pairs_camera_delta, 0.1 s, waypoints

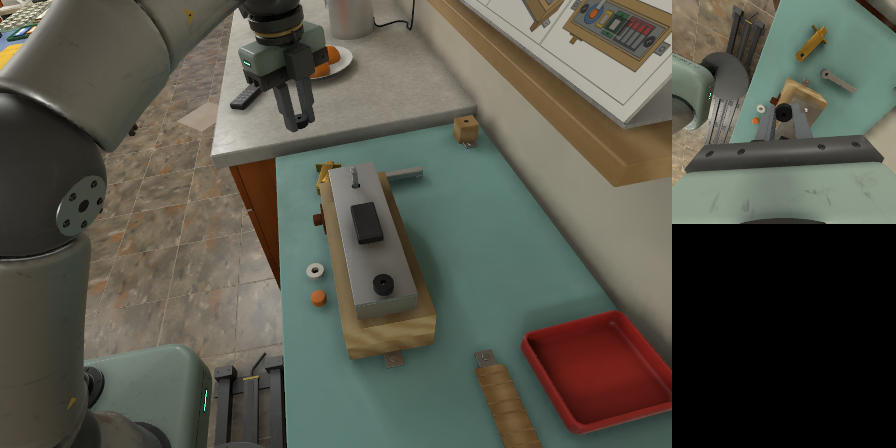R -56 -162 593, 14 69 71, 77 -53 37, 22. Camera 524, -13 -69 -71

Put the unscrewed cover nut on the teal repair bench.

position x=-6 y=+22 z=+22 rotation rx=+3.7 ry=+18.5 rz=+19.4 grip=-10
